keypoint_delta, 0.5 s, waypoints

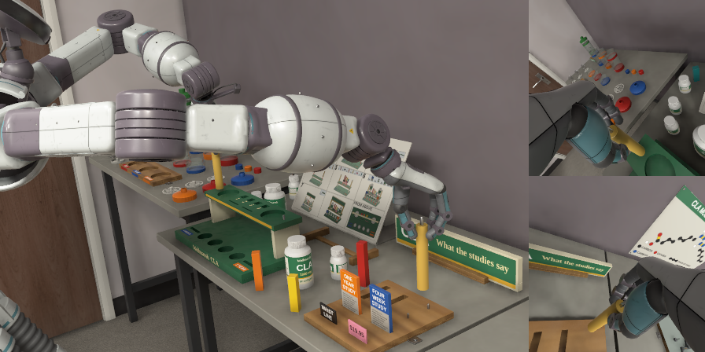R 278 545 1280, 0 100 0, 100 0 7, 14, tips 22 41 153, 34 77 154, 9 74 155. L -202 474 1921, 0 100 0, 16 0 -99, 37, tips 22 -29 153, 34 -87 155, 9 -87 154. Base. Camera 744, -3 29 96, 99 10 0

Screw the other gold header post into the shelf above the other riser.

R432437577515500493483500506t502527490i498488496m499485493 L499500500501499496500499505t500500500i500500500m500500500 B500500500
